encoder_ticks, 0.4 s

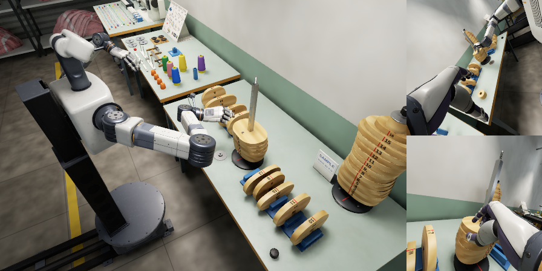R joints 79 62 -99 128 -3 -105 129, 558 -344 226, 69 -25 -68, 35 -71 62, 17, tips 15 25 125, 15 69 126, 7 44 74, -10 40 66, -21 39 59. L joints 7 69 26 130 121 -78 -26, 355 251 334, 12 -32 -94, -32 88 -34, 96, tips 15 12 123, 21 -106 124, 4 -106 125, -13 -107 122, -28 -104 102. Torso joints 593. Base. Camera -110 -998 998, 44 58 -69, 76 -65 -6
2946,2749,920,3505,2019,851,3513,17,15,25,125,15,69,126,7,44,74,-10,40,66,-21,39,59,2124,2828,2345,3523,3426,1160,1756,96,15,12,123,21,-106,124,4,-106,125,-13,-107,122,-28,-104,102,593,0,0,2048

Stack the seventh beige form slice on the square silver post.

2951,2622,1044,3346,2242,786,3523,16,15,24,125,15,69,126,7,44,74,-10,40,66,-21,39,59,2124,2827,2345,3523,3426,1160,1756,96,15,12,123,21,-106,124,4,-106,125,-13,-107,122,-28,-104,102,593,0,0,2048
